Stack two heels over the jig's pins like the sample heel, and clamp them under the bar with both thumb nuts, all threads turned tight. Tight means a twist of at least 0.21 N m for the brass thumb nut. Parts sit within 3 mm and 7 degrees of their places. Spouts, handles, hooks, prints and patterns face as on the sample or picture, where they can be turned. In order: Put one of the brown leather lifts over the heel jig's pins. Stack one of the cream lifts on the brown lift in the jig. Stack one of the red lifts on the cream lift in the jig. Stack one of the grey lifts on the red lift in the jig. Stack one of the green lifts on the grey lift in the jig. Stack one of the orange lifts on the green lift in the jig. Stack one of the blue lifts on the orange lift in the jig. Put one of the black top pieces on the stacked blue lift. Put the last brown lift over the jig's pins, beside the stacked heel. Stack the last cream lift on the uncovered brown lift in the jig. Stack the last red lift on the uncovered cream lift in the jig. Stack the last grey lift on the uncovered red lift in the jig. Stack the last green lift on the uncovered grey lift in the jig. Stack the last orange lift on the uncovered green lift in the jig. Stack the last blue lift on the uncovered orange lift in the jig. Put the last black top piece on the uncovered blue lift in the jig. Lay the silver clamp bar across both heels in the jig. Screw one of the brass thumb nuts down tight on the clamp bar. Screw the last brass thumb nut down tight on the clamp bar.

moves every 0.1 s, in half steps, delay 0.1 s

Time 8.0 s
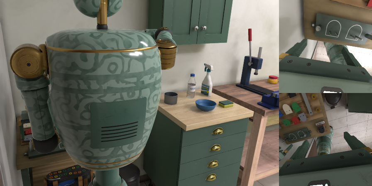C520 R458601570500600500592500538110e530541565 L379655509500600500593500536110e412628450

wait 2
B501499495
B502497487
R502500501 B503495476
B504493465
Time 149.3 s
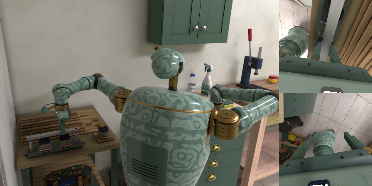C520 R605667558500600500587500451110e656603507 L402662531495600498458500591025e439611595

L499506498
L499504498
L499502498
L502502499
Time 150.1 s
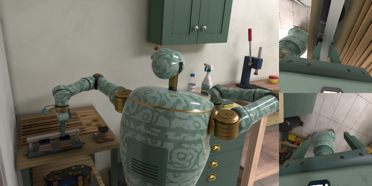C520 R605667558500600500587500451110e656603507 L402664531495600498458500591025e439611595

L500504500
L500506500
L500506500
L500506497500500503500
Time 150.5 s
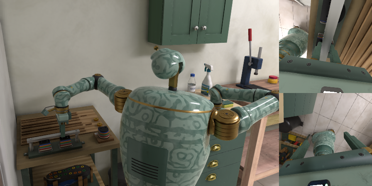C520 R605667558500600500587500451110e656603507 L402666531496600498458500591025e439612595

L502506499
L500506500498500501500
L500502500
L500498500
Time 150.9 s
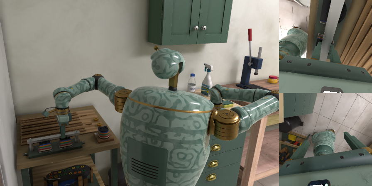C520 R605667558500600500587500451110e656603507 L402667531495600498458500591025e439612595

hold
hold
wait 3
L499498498500500500514
L499500498
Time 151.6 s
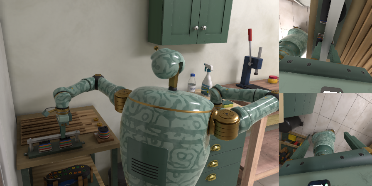C520 R605667558500600500587500451110e656603507 L402667531495600497458500591025e439612595

hold
hold
hold
L500482500
L501456502
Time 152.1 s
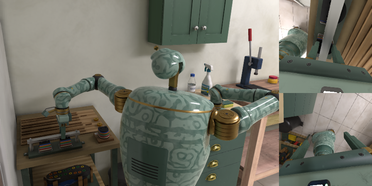C520 R605667558500600500587500451110e656603507 L402667531495600497458500591039e439612595

L510446523500498500500
L523454557502496499500
L533472583502492499500
L538490595502490499503
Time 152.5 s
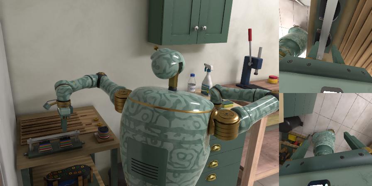C520 R605667558500600500587500451110e656603507 L404658536495600498457500590039e445609599

L539504596502490499500
L538510595503492497500e606494530
L538514595503492497500e599498520
L538518595503490497500
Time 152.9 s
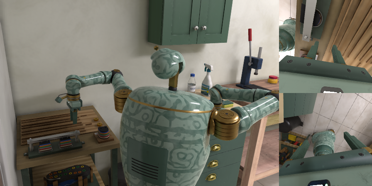C520 R605667558500600500587500451110e656603507 L412658556496600498451500587042e467607606

L539520593502490499500
L539520593502492499503
L538522595503492497500
L538522595503490497500
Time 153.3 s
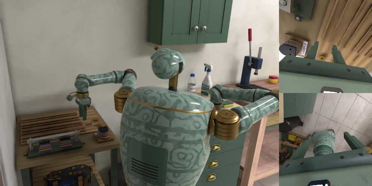C520 R605667558500600500587500451110e656603507 L421662576497600498445500583045e487606608

L538522595503490497500
L538520595504492499500
L534518585504492499500
L528516571503492500500
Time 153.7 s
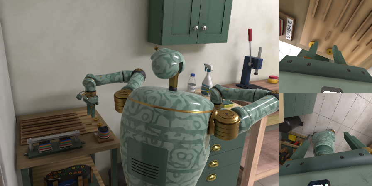C520 R605667558500600500587500451110e656603507 L429667596499600499439500579045e500605606

L518512548502496499500e520506496
L508504522502498499500
hold
hold
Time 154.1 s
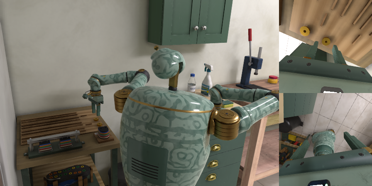C520 R605667558500600500587500451110e656603507 L433669607500600500436500577045e505605604

hold
L499500498
hold
L497500497
hold
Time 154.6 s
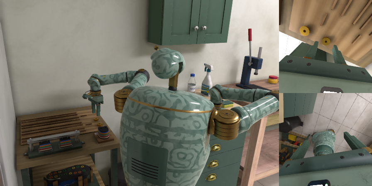C520 R605667558500600500587500451110e656603507 L433669607500600500436500577045e505605605

hold
L499502498500500500497
L499520498
L500538500
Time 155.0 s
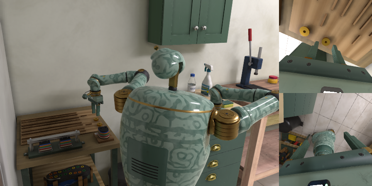C520 R605667558500600500587500451110e656603507 L433670607500600500436500577042e504605605

L500544500
L500538500
L499522498
hold
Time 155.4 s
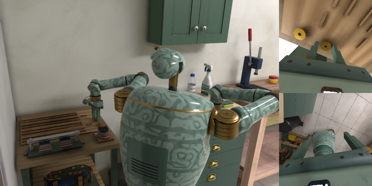C520 R605667558500600500587500451110e656603507 L433678607500600500436500577042e504610605

hold
L500498497500500500476
hold
L500500500
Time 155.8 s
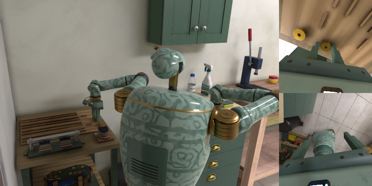C520 R605667558500600500587500451110e656603507 L433679607500600500436500577030e504611605

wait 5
L500500500
hold
hold
L500478500
L498454494500498500500
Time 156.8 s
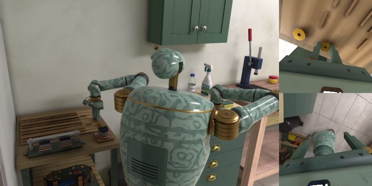C520 R605667558500600500587500451110e656603507 L433678607500600500436500577029e504611605

L483436472500488500500
L467434450500474500500
L452448430500464500500
L443466420500460500500
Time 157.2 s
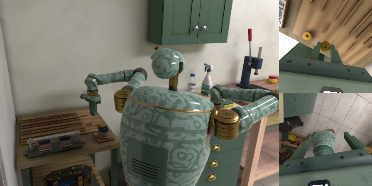C520 R605667558500600500587500451110e656603507 L429666600500600501427499568029e501603605

L441474414500458500500
L441476411500456500500
L441474411498456501500e415492500
L441474414498458501500e411496495
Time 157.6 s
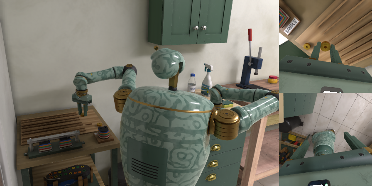C520 R605667558500600500587500451110e656603507 L416660582500600501409500542029e485599606

L442476415500458500500
L442476415500456500500
L441474414498456501500
L441474411498458501500
